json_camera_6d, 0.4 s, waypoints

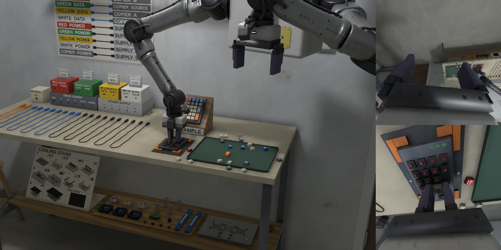R -58 54 1989, -1 94 35, 94 13 -32, 23. L 172 -149 1146, -1 94 35, -79 -22 58, 94. Base. Camera 800, 1 -94 -35
{"right": {"position": [-0.058, 0.054, 1.989], "rotation": [0.349, -0.328, 0.878, 0.937, 0.129, -0.324], "gripper": 0.023}, "left": {"position": [0.172, -0.149, 1.146], "rotation": [-0.618, 0.271, -0.738, -0.786, -0.225, 0.576], "gripper": 0.094}, "base": [0.000, 0.000, 0.000]}

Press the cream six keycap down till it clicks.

{"right": {"position": [-0.043, 0.050, 1.982], "rotation": [0.348, -0.328, 0.878, 0.937, 0.129, -0.324], "gripper": 0.023}, "left": {"position": [0.172, -0.149, 1.146], "rotation": [-0.618, 0.271, -0.738, -0.786, -0.224, 0.576], "gripper": 0.094}, "base": [0.000, 0.000, 0.000]}
